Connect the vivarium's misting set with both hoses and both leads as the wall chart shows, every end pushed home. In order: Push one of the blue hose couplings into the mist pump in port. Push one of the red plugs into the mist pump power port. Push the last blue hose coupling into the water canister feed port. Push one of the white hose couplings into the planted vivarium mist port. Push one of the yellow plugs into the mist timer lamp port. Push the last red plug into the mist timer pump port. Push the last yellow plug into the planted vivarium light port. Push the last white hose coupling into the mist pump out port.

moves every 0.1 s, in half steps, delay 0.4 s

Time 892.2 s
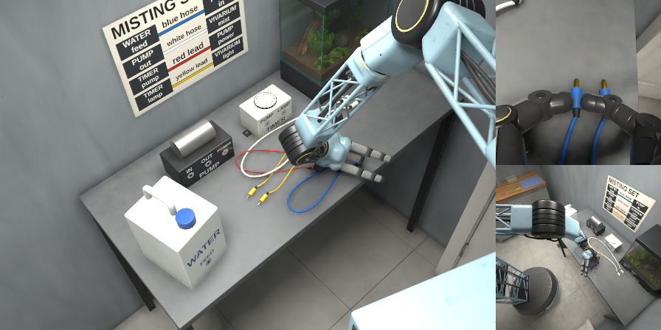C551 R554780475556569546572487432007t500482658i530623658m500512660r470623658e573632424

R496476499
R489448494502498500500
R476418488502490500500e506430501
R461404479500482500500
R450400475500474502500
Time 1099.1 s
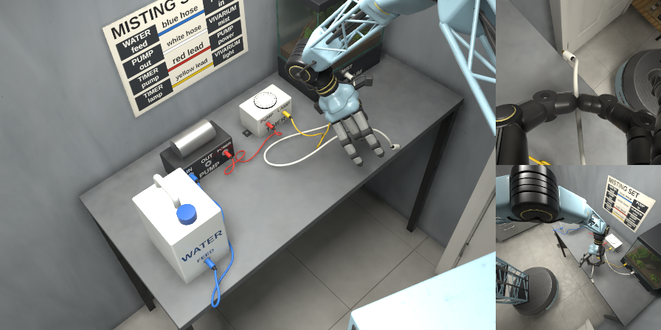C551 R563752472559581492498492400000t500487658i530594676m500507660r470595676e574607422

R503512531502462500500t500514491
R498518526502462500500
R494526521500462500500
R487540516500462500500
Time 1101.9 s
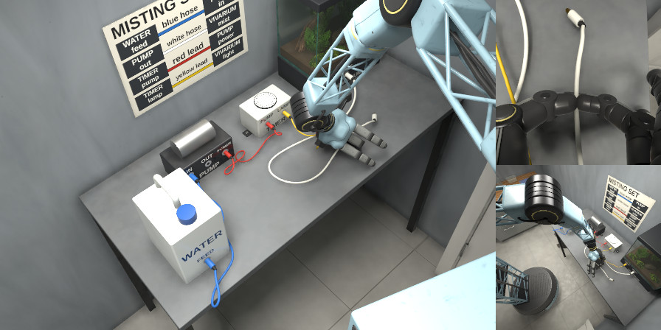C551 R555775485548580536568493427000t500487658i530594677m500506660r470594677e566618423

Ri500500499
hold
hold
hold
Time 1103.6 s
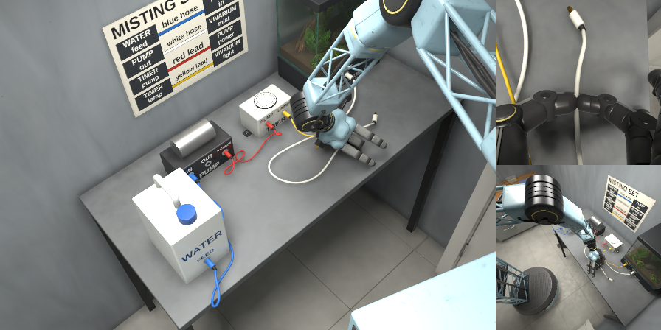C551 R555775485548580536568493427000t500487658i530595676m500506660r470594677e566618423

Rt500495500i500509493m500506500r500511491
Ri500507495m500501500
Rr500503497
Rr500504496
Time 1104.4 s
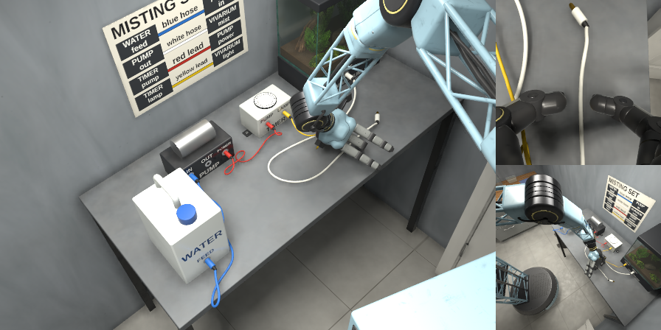C551 R555775485547580536568493427027t500474658i530625657m500524660r470622660e566618423

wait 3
R500496500
R498490498
R493474493
R494458489500498498500
R521446508506494491500
R558446530509492483500
R581462548509490481500
R588482556511490482500
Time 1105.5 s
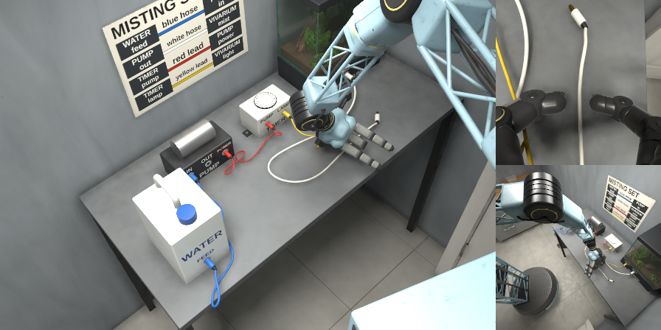C551 R555773484547580536568493427027t500474658i530625657m500524660r470622660e566616422

R571506545508492487500
R547524532505496493500
R524522516
hold
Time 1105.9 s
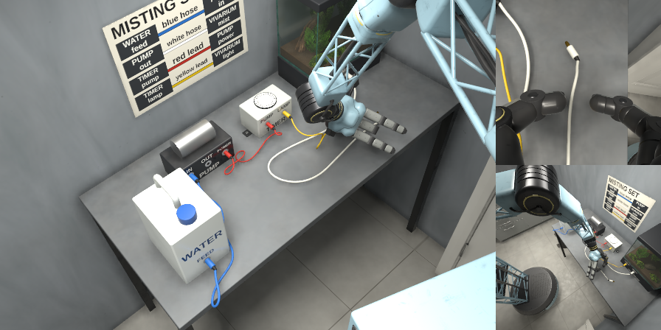C551 R565762489552574543571490431027t500474658i530625657m500524660r470622660e566608422

hold
hold
R505508507500490498500
R508514514500480498500
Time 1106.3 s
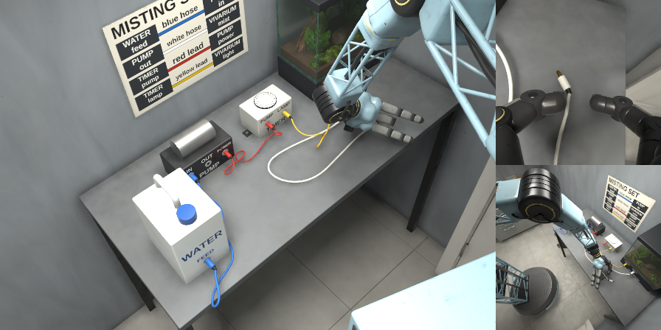C551 R576765497555568548573488433027t500474658i530625657m500524660r470622660e568614423

R511520518500472500500
R513522520500468500500
R514524523500466500500
R512524522500466500500
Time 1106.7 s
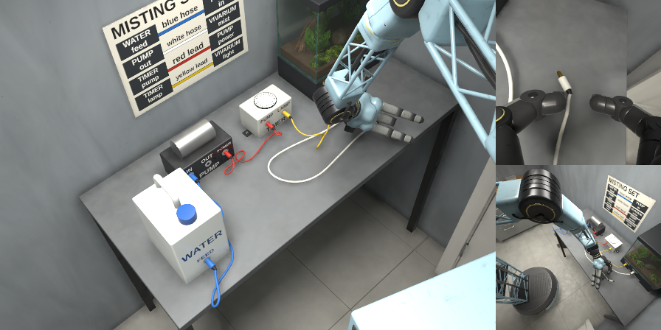C551 R576766498554568550575488435027t500474658i530625657m500524660r470622660e568614423

R515526521500466500500
R513526518502468502500
R510524514502474502500
R507524509500484500500
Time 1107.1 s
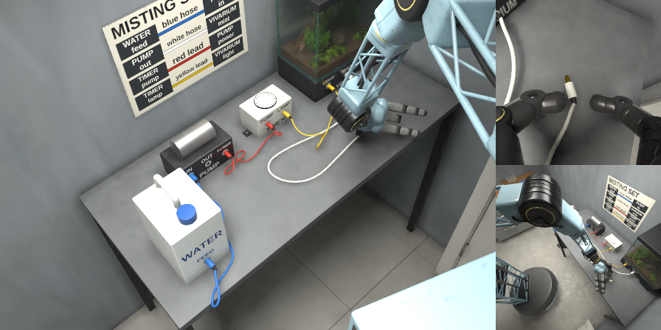C551 R579770503542568560587487453027t500474658i530625657m500524660r470622660e571616423

R503524505500492500500
R502522500
R502512500
hold
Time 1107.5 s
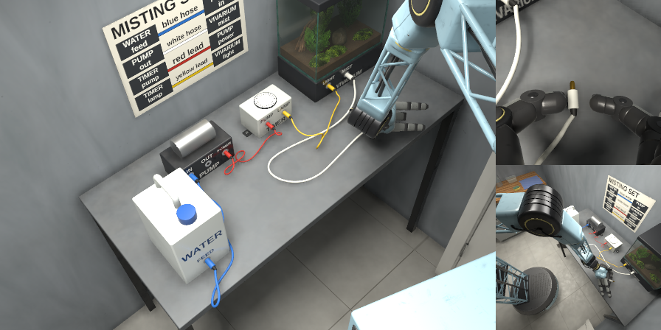C551 R581776507527567569596487475027t500474658i530625657m500524660r470622660e578621424

Rr500503498
Rr500503497
Rt500501500m500499500
Rt500505500m500495500
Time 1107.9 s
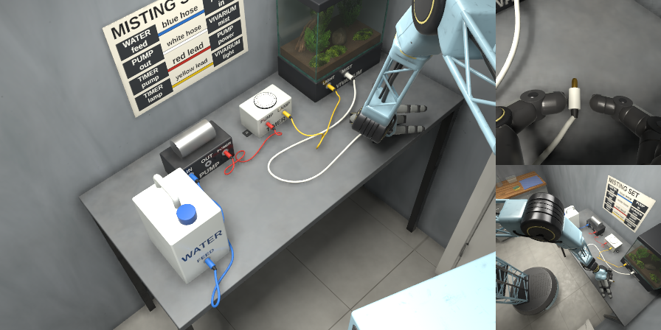C551 R581780508526567569596487477026t500474658i530625657m500524660r470622660e579624424

hold
Rm500495500
Rt500503500m500495500
Rt500503500m500495500
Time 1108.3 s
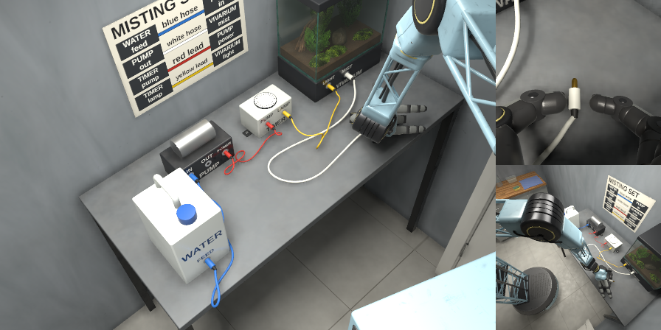C551 R581780508525567569596487477026t500474658i530625657m500523660r470624657e579624424

Rt500503500m500495500
Rt500504500m500495500
Rt500504500m500495500
Rt500499500m500499500
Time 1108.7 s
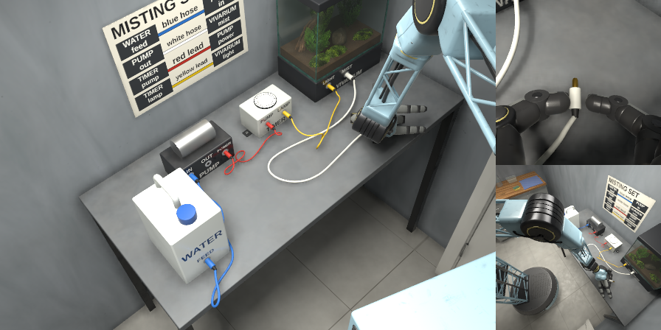C551 R581780508525567569596487477016t500478658i530625657m500518660r470625657e579624424

Rt500504497i500497502m500492495r500497503
Rt500509494i500494505m500484490r500493506
Rt500512493i500493506m500482488r500493506
Rt500509495i500492506m500485491r500492506
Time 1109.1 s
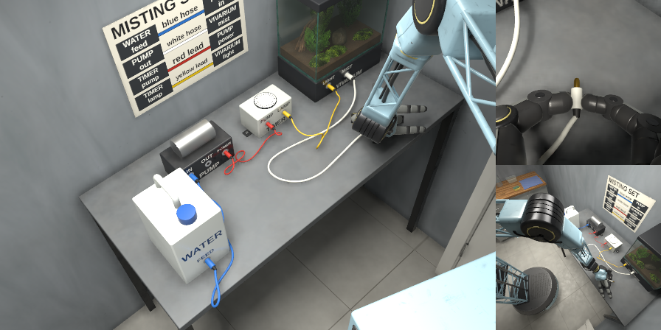C551 R581780508525567569596487477009t500481658i530625657m500513660r470625657e579624424

Rt500510494i500492506m500483490r500492506
Rt500512493i500492506m500481488r500492506
Rt500513492i500492505m500479487r500492506
Ri500508494m500479486r500507494
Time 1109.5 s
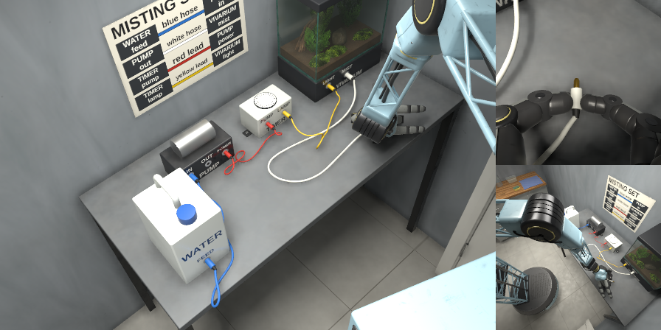C551 R581780507526567569596487477008t500482658i530619662m500512660r470621660e579624424

Ri500513490r500512489
Ri500513490
Ri500509492
Rr500499500
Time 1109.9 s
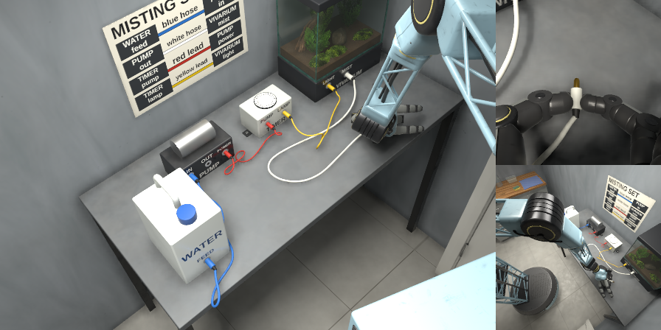C551 R581780507526567569596486477007t500482658i530611668m500512660r470619662e579624424

Rr500497503
Rr500496504
hold
hold
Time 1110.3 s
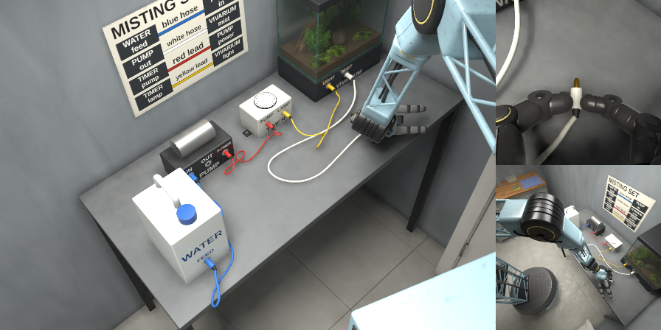C551 R581780508526567569596487477007t500482658i530623658m500512660r470630652e579624424

hold
R495482493
R489464484500498500500
R475454471500492502500
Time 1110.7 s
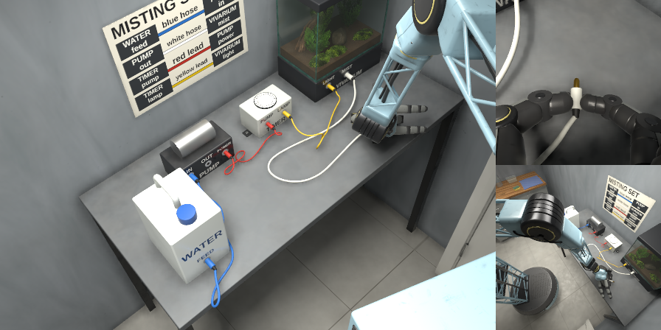C551 R581780508525567569596487477007t500482658i530626655m500512660r470626655e579624424

R464454459500488502500
R454456449500484502500
R445462444500482502500
R439468441500480502500
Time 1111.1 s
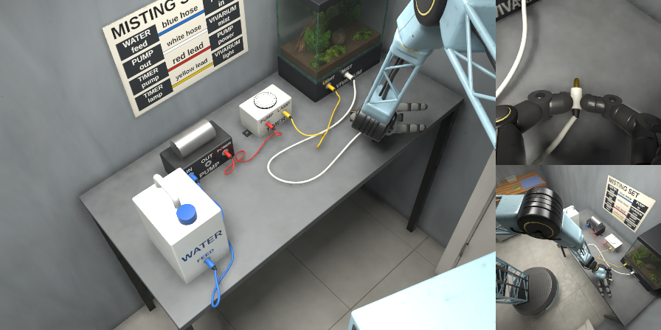C551 R579775505524567570597487478007t500482658i530626655m500512660r470626656e579620424

R435472440499480504500
R433478442499480504500
R433482442500480502500e481478495
R429486443499480504500e479482494
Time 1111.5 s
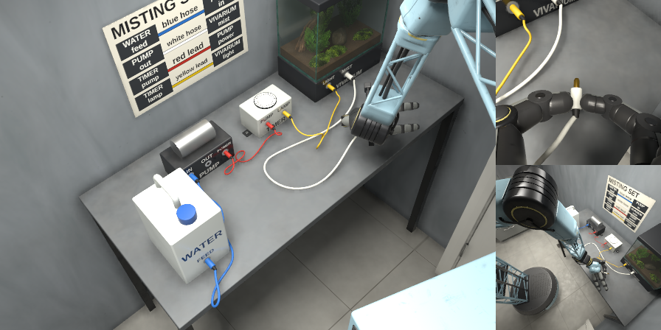C551 R569766494515568572599489490007t500482658i530626655m500512660r470626656e580608423

R426488445499482504500
R426492447499482504500
R424494448500480502500
R423498450500480502500
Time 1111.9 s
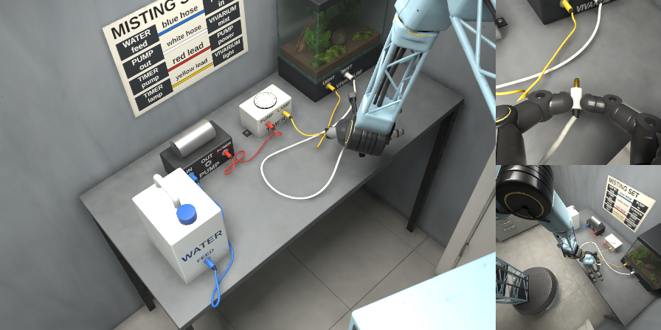C551 R554761480502568573599491506007t500482658i530626655m500512660r470626656e577601422

R421498452497480504500
R421500452497480504500
R420500456499480504500
R418504457498482502500
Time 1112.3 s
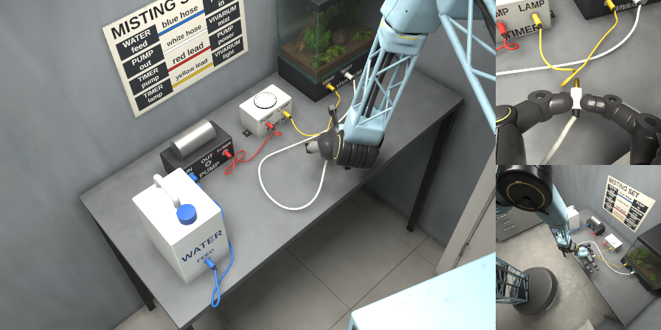C551 R537760469491569572598493520007t500482658i530626655m500512660r470626656e572599421

R417506461498482502500
R415508463497480504500
R416510467497480504500e459512493
R414512471498480502500e457514493
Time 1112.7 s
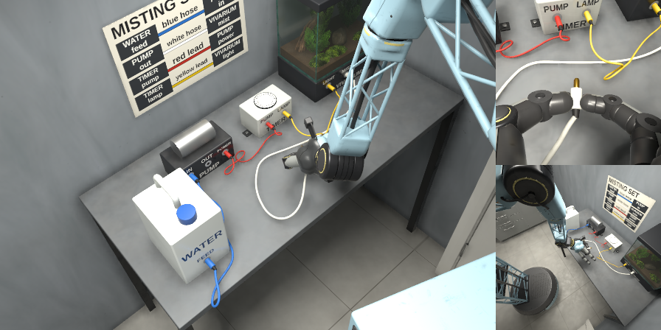C551 R520760458479569569594495534007t500482658i530626655m500512660r470626656e565600420

R413514477500480502500e461518493
R413516485499482504500
R412518491497482504500
R413520499498484502500
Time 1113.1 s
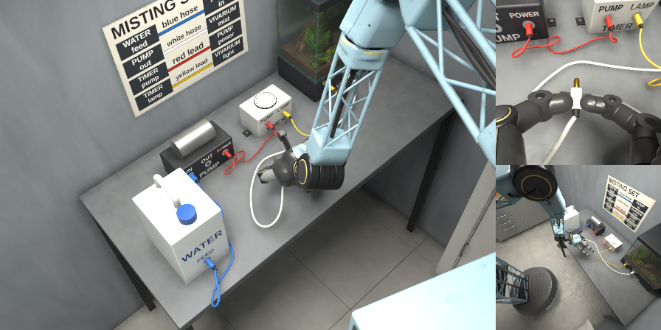C551 R499762450468570563587497548007t500482658i530626655m500512660r470626656e554602418

R413520507498486502500
R420520517498490502500
R429516526500492500500
R446512529500496500500
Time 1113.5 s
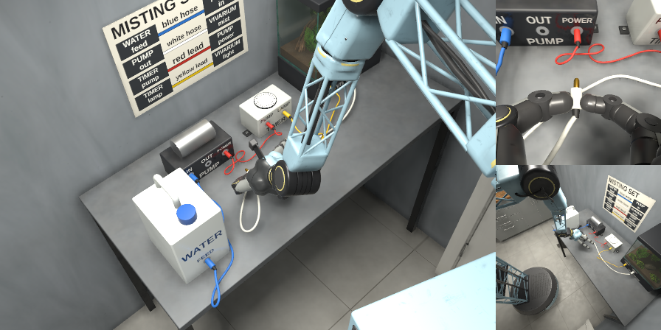C551 R482765447459570558581499558007t500482658i530626655m500512660r470626656e548606416

R461508526
R481502517
R495500507
hold
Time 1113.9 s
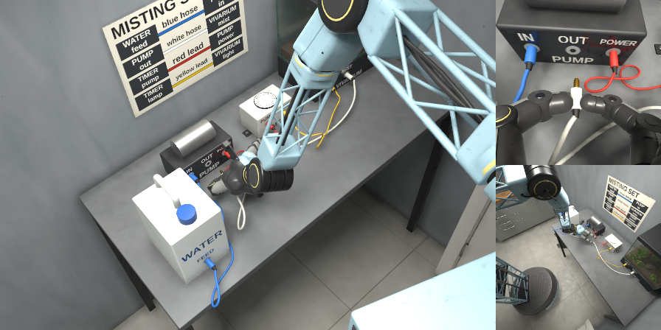C551 R465770451455570555577499564007t500482658i530626655m500512660r470626656e540612414

hold
hold
hold
hold
hold
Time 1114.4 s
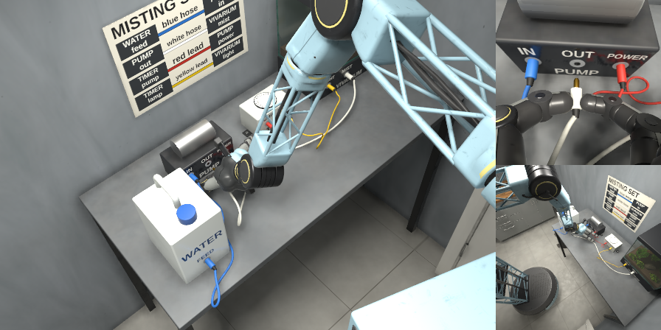C551 R461771454455570555577500564007t500482658i530626655m500512660r470626656e537614413

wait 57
R490500510500502500500
R482500521500504500500
R482500521
R487500514
R492500511502500500500
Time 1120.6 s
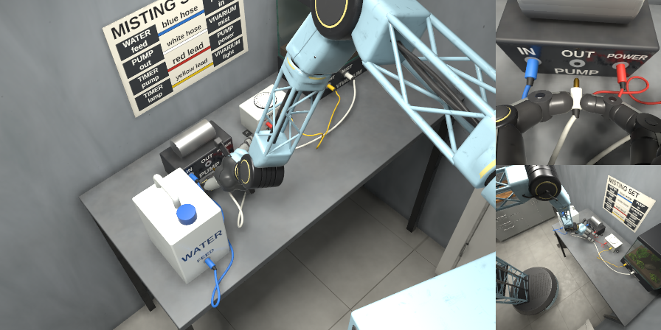C551 R461771455455570555577500563007t500482658i530626655m500512660r470626656e537615413

R492502509504500503500
R492502509504500503500
R495500507504500503500
R497498506504500503500
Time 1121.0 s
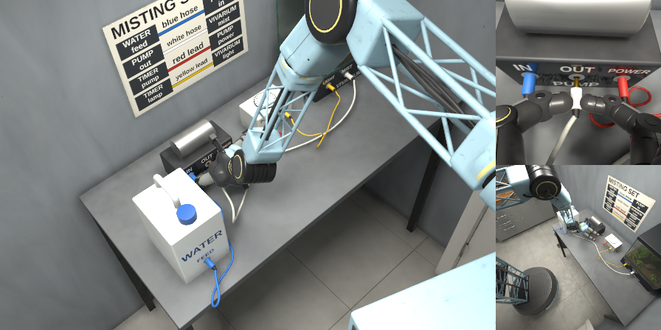C551 R458771458456570556578500563007t500482658i530626655m500512660r470626656e535615413

hold
hold
R495502507
R495502507
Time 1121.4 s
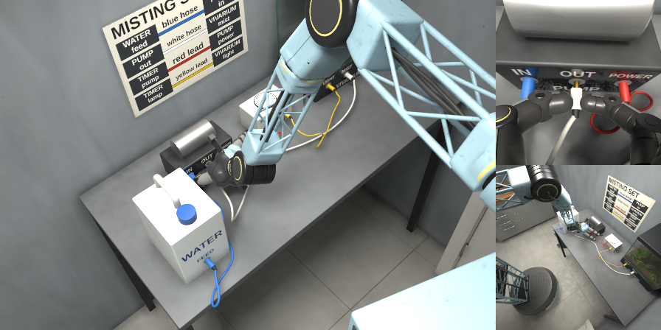C551 R457771460454568557578499563007t500482658i530626655m500512660r470626656e535618413

R495502505
hold
hold
R500500502t500507496m500489494
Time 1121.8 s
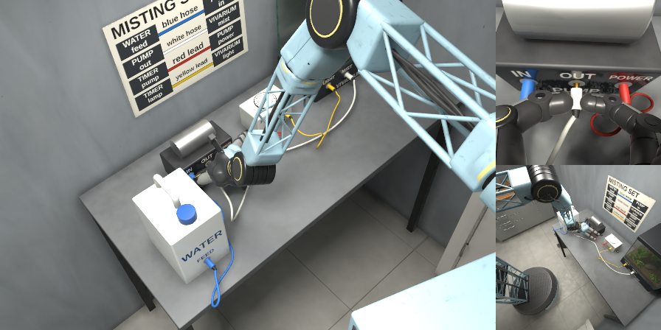C551 R456771460454568558578499563007t500482658i530626655m500512660r470626656e535618413

R502500500t500501500m500499500
Rt500499500m500501500
R500502498
R503504494498506498500t500498500m500501500
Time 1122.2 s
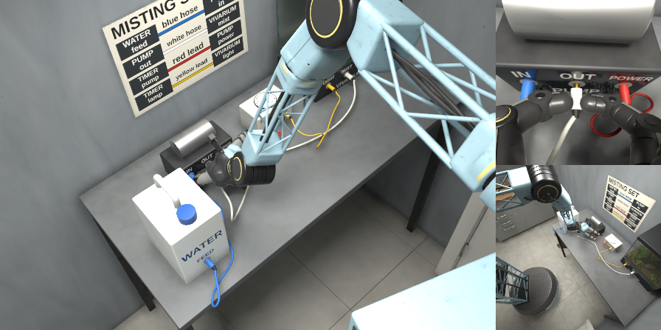C551 R456771460454568558578499563007t500482658i530626655m500512660r470626656e535618413

R508506491497514493500t500498500m500502500
R508506489495518491500t500494500m500506500e451486475
R508506489495516493500i500499501m500508500e450486473
R505502495497512495500t500496500m500507500r500499501e469490482
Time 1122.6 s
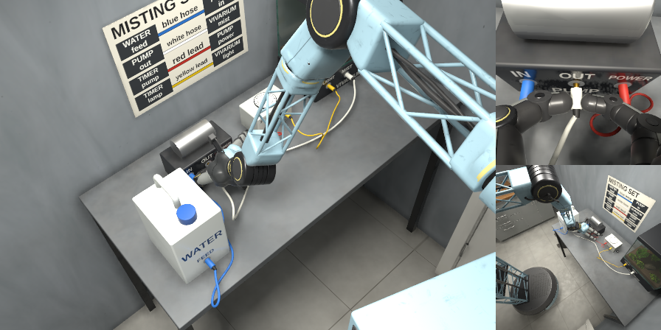C551 R457771460455568558579499561010t500480658i530626655m500513660r470626656e534618413

Rm500506500
Ri500499501
hold
Rm500501500
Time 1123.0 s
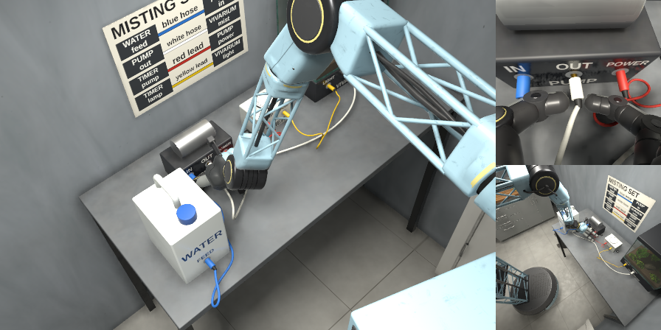C551 R459773458465572560585497553021t500476658i530626656m500520660r470626656e527616408

Rt500502501
Rt500505501m500496501
hold
Rt500504500m500496500
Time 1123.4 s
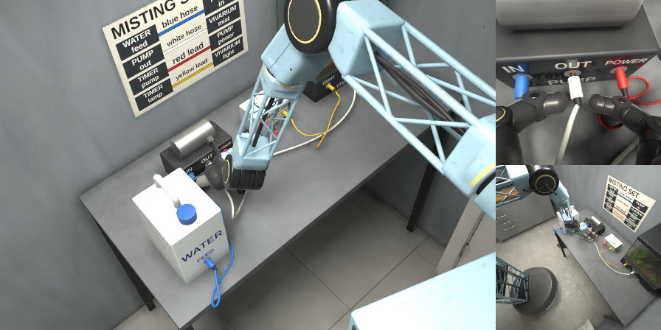C551 R459773458466572560585497552024t500476657i530625657m500522660r470625657e526615408

Rt500504500m500495500
Rm500495500
Rt500503500m500495500
Rt500498500m500495500
Rt500499499m500499499
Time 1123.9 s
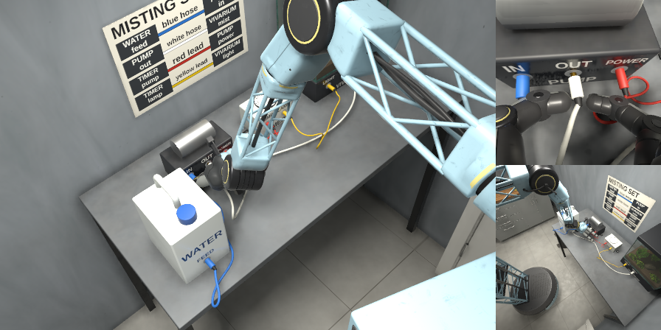C551 R458773458466572560585497552016t500480658i530625657m500519660r470625657e526615408

Rt500505497i500497503m500491495r500496503
R500500500t500511494i500493506m500484490r500493506
Rt500515491i500493506m500479486r500493506
Rt500515492i500492506m500479487r500492506
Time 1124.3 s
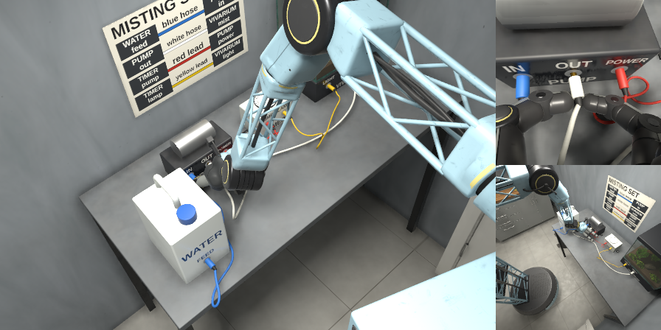C551 R458773458466572560585497552009t500482659i530625657m500514661r470625657e526615408

Ri500492506r500492506
Ri500492506r500492506
Rt500515491i500492505m500479487r500492505
Ri500492505r500492505
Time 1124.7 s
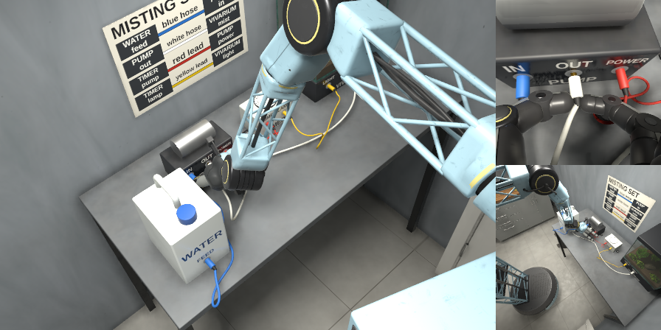C551 R458773458466572560585497552005t500482658i530619662m500511659r470619662e526616408

Rt500516491i500492505r500492505
Ri500492505r500492505
Ri500492505r500492504
hold
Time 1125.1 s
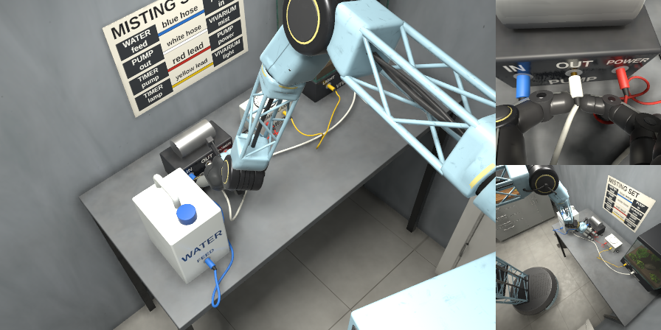C551 R458773458466572560585497552005t500483658i530609669m500511659r470609669e526615408

Rm500478486r500495502
Ri500499500r500496502
hold
R497502504
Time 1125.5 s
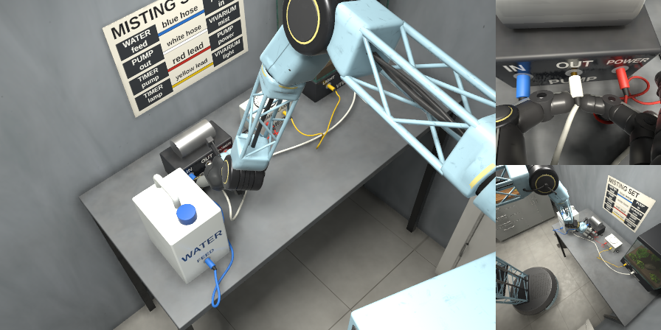C551 R458773458466572560585497552005t500483658i530600674m500511659r470599674e526615408

R495502507i500498500
R492502511
R492502513i500497501
R489500516
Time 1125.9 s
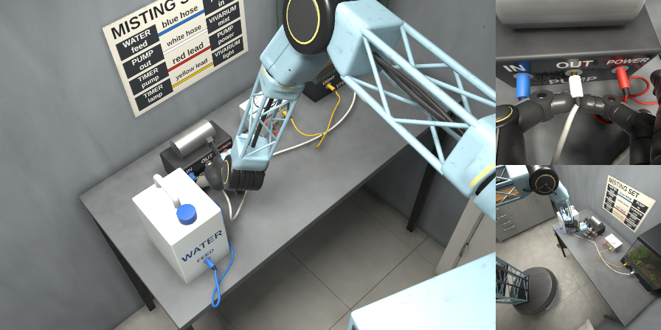C551 R458773458466572560585497552005t500483658i530598675m500511659r470595676e526615408

R486498520
R486498520
R486498520
hold
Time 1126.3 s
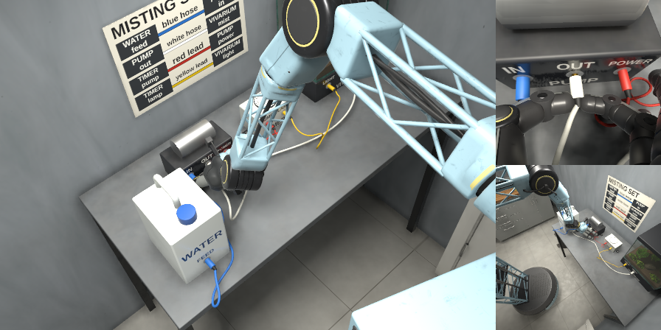C551 R458774458466572560585497552004t500484657i530595676m500511659r470594677e525617408

hold
R492496513
R497494506
R502494500
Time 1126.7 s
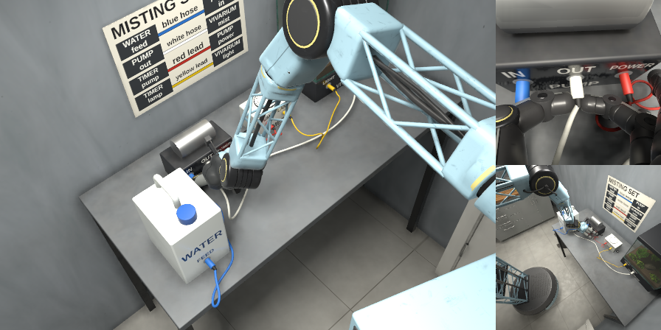C551 R457774459465572560585497553004t500484657i530595676m500511658r470594677e525617408

R505494495
R505494495
R505496497
hold
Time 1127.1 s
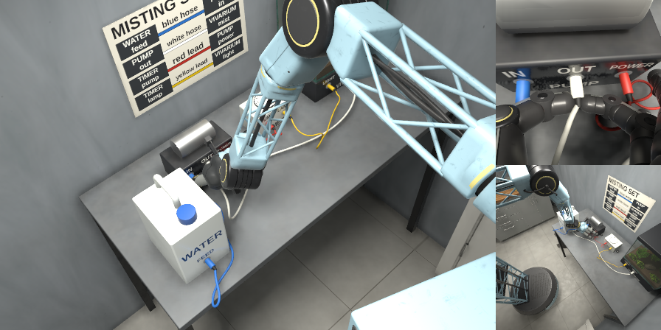C551 R457773459465572560585497552004t500484657i530595676m500511659r470594677e526617408

hold
R502498498t500514491i500503499m500480487r500503498
R500500498t500506496i500514493m500491494r500515492
Rt500497499i500521488m500504499r500522487
Rt500494500i500516490m500509501r500526483
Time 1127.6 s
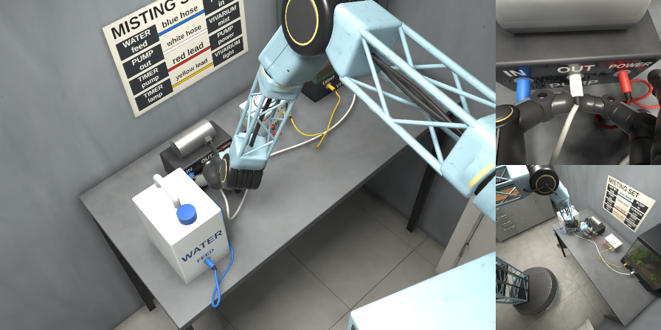C551 R457773459466572560585497552004t500484658i530595676m500511660r470594677e525616408

Rt500494500i500516489m500510501
Rt500494501i500512490m500508501r500510492
R500492498t500495500m500503500
R503482496
R506468491t500497500i500505496
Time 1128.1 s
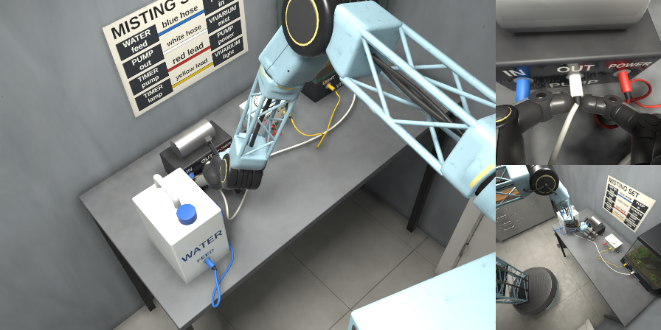C551 R457773459466572560585497552009t500482658i530612667m500514659r470614665e525616408

R508460489t500499500i500505496
R508460491t500501500
R507470493t500502500i500503497
R505482495
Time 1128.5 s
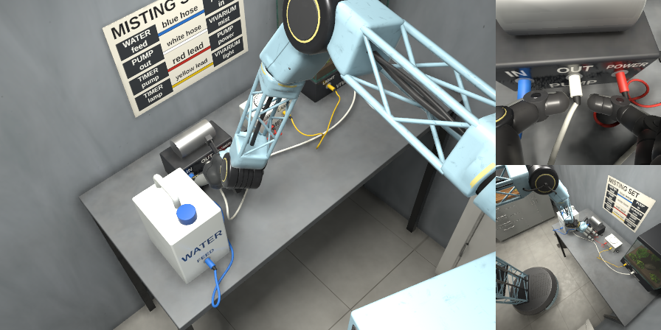C551 R458771458466572560585497552021t500477658i530620661m500521660r470624657e526614408

R502494498
hold
hold
R515484494t500498500m500502500
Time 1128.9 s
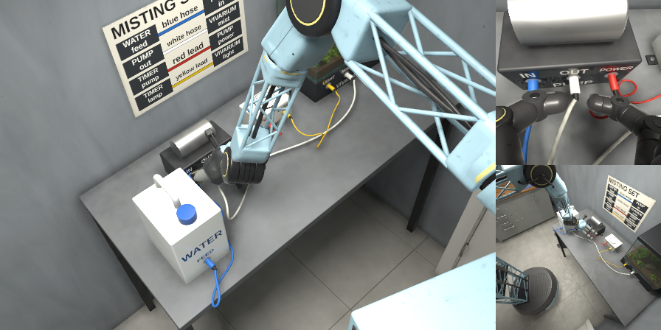C551 R459763456466572560585497552021t500476657i530624658m500521660r470624657e527606407

R531468487t500494500m500505500
R548450482t500491500m500509500
R559440476t500489502m500511500
R563432474t500488503m500512503
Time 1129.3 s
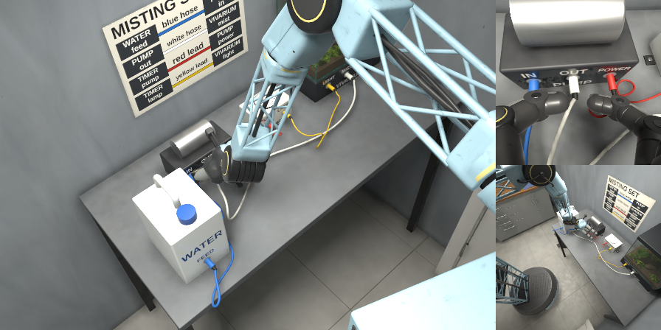C551 R461762455466572560585497552020t500477657i530625657m500521660r470624657e528604407

R564432472t500488508m500512508
R564432472m500509508
R564434472t500495505e547424488
R565434475498498500500e547426484
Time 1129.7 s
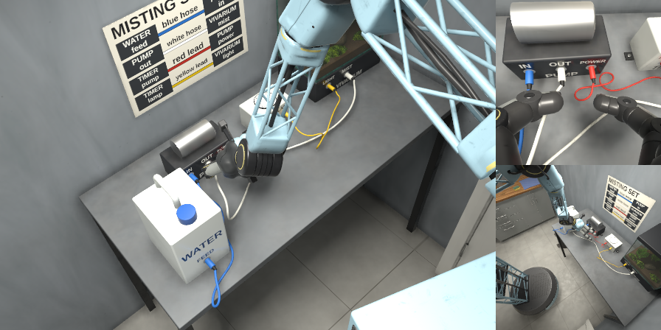C551 R471751451466572561585497552038t500469658i530625657m500530660r470624657e534594408

R563436474t500498502m500500501
R552446479t500499501
R537460486t500501499
R517480493t500501499
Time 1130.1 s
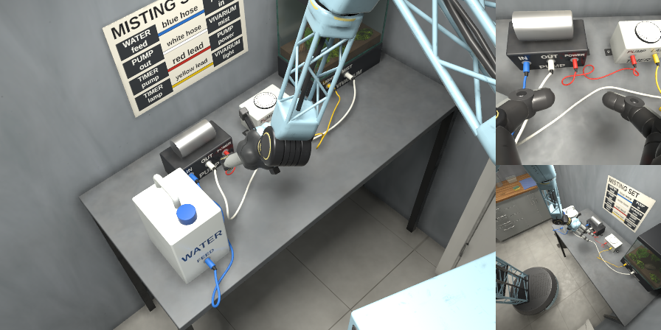C551 R484736445466572560585497552059t500458665i530625657m500541668r470624657e545578407

Rt500500499
hold
hold
hold
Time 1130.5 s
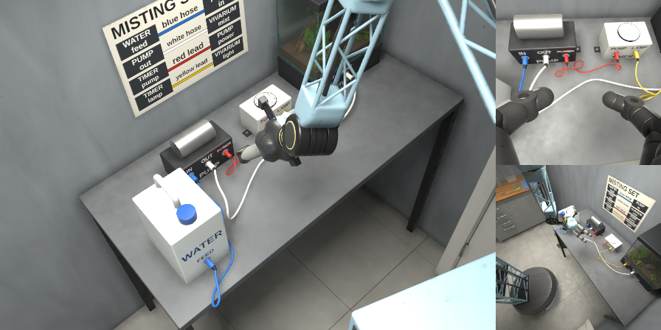C551 R494726442465572560585497553060t500458667i530625657m500541669r470624657e554566404

hold
hold
hold
hold
